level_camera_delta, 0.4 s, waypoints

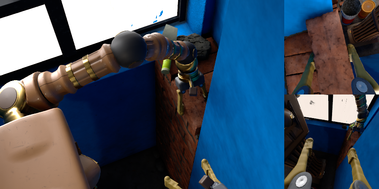R 81 1060 346, -49 42 76, 87 18 46, 100. L 133 1270 653, 17 88 -44, -93 0 -36, 85. Camera 1366, -3 88 48, 100 3 0

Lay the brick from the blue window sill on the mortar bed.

R499499499500500500500 L502506504501499499481
